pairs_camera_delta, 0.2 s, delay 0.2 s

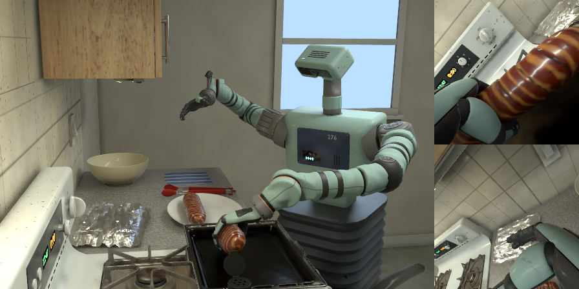R -78 -122 1695, 10 35 -93, -90 43 6, 81, tips 13 -10 103, 18 89 104, 3 90 105. L 25 250 1179, -25 96 16, 96 21 19, 10, tips 12 -33 101, 18 -57 103, 4 -54 103. Camera 562, 1 -98 -20

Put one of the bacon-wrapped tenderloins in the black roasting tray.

R: position x=+1 y=+0 z=+1 rotation rx=-0.1 ry=+0.0 rz=+0.1 | L: position x=+0 y=+13 z=+2 rotation rx=-0.3 ry=-0.1 rz=+0.0 grip=-10 thumb thumb_x=+3 thumb_y=-17 thumb_z=-7 index index_x=+0 index_y=+11 index_z=-3 middle middle_x=+0 middle_y=+0 middle_z=+0
